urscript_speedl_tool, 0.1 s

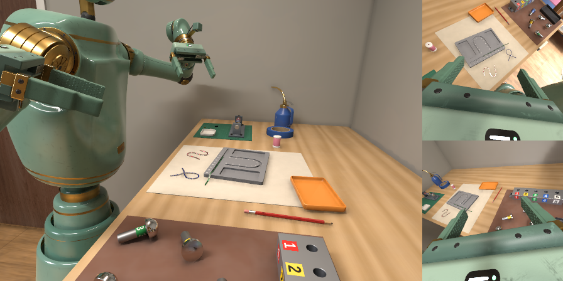R -158 53 361, 88 36 33, 34 3 -94, 110. L -47 48 905, 36 68 -64, -86 -3 -51, 110. Camera 309, 1 29 96, 100 -2 0

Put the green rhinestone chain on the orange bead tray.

speedl(in_tool([-0.002, 0.004, 0.004, -0.01, 0.00, -0.01]), a=5) # right
rq_move(21) # right
speedl(in_tool([-0.001, -0.003, 0.005, 0.00, 0.00, 0.00]), a=5) # left
rq_move(0) # left
